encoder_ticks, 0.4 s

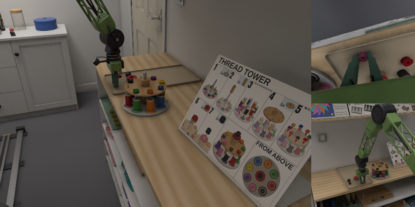R joints -12 43 109 0 28 14, 805 156 825, 0 0 -100, 4 100 0, 24. Torso joints 597. Base. Camera 535 -995 1369, 34 81 -48, 92 -39 0
1914,2537,3288,2049,2369,2210,24,597,0,0,2048

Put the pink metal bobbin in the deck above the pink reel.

1931,2519,3273,2049,2403,2193,0,597,0,0,2048
